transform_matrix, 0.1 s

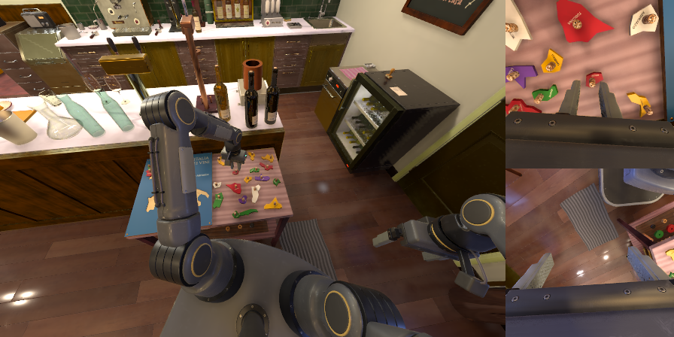R 236 -330 287, 0 0 -100, 0 100 0, 110. L 513 248 68, 0 0 -100, 0 100 0, 27. Base. Camera 42 20 766, 56 16 -81, 28 -96 0
right matrix: -1.000 0.000 -0.002 0.236 0.000 1.000 -0.001 -0.330 0.002 -0.001 -1.000 0.287; gripper: 0.110
left matrix: -1.000 -0.001 0.001 0.513 -0.001 1.000 0.003 0.248 -0.001 0.003 -1.000 0.068; gripper: 0.027
base: 0.000 0.000 0.000

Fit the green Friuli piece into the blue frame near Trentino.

right matrix: -1.000 0.000 -0.002 0.236 0.000 1.000 0.000 -0.330 0.002 0.000 -1.000 0.287
left matrix: -0.996 0.095 0.001 0.519 0.095 0.996 0.003 0.182 0.000 0.003 -1.000 0.068
